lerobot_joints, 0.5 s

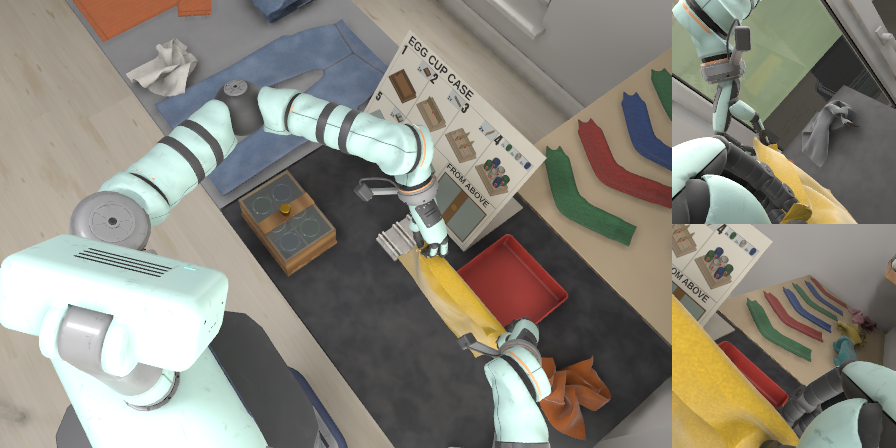R joints 46 59 -43 113 73 -77 77, 501 -185 244, -3 21 -98, 99 13 -1, 0, tips 14 37 102, 18 48 105, 3 49 104. L joints 75 41 -57 93 119 -78 -5, 469 12 314, 0 0 -100, -3 100 0, 1, tips 13 -34 103, 17 -48 104, 3 -48 104. Torso joints 320. Base. Camera 122 -228 1228, 24 36 -90, 82 -57 0
{"right_j1.pos": 46.4, "right_j2.pos": 59.5, "right_j3.pos": -43.3, "right_j4.pos": 112.6, "right_j5.pos": 73.2, "right_j6.pos": -76.6, "right_j7.pos": 76.6, "right_grip.pos": 0, "right_thumb_x.pos": 14.2, "right_thumb_y.pos": 36.6, "right_thumb_z.pos": 102.0, "right_index_x.pos": 18.4, "right_index_y.pos": 48.0, "right_index_z.pos": 104.8, "right_middle_x.pos": 3.0, "right_middle_y.pos": 49.0, "right_middle_z.pos": 104.3, "left_j1.pos": 74.8, "left_j2.pos": 41.3, "left_j3.pos": -57.4, "left_j4.pos": 92.6, "left_j5.pos": 119.4, "left_j6.pos": -77.8, "left_j7.pos": -5.2, "left_grip.pos": 1, "left_thumb_x.pos": 13.5, "left_thumb_y.pos": -34.5, "left_thumb_z.pos": 102.5, "left_index_x.pos": 16.8, "left_index_y.pos": -48.2, "left_index_z.pos": 104.4, "left_middle_x.pos": 3.4, "left_middle_y.pos": -48.0, "left_middle_z.pos": 103.7, "t1.pos": 319.7, "forward.pos": 0.0, "left.pos": 0.0, "turn_left.pos": 0.0}

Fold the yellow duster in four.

{"right_j1.pos": 54.7, "right_j2.pos": 58.2, "right_j3.pos": -47.5, "right_j4.pos": 113.0, "right_j5.pos": 74.9, "right_j6.pos": -90.0, "right_j7.pos": 82.2, "right_grip.pos": 0, "right_thumb_x.pos": 14.7, "right_thumb_y.pos": 47.0, "right_thumb_z.pos": 97.6, "right_index_x.pos": 17.3, "right_index_y.pos": 37.7, "right_index_z.pos": 100.7, "right_middle_x.pos": 3.4, "right_middle_y.pos": 45.2, "right_middle_z.pos": 102.7, "left_j1.pos": 72.0, "left_j2.pos": 40.3, "left_j3.pos": -57.6, "left_j4.pos": 89.8, "left_j5.pos": 118.2, "left_j6.pos": -77.2, "left_j7.pos": -9.1, "left_grip.pos": 0, "left_thumb_x.pos": 13.9, "left_thumb_y.pos": -44.6, "left_thumb_z.pos": 98.3, "left_index_x.pos": 16.7, "left_index_y.pos": -40.4, "left_index_z.pos": 101.3, "left_middle_x.pos": 3.5, "left_middle_y.pos": -45.8, "left_middle_z.pos": 102.8, "t1.pos": 319.7, "forward.pos": 0.0, "left.pos": 0.0, "turn_left.pos": 0.0}
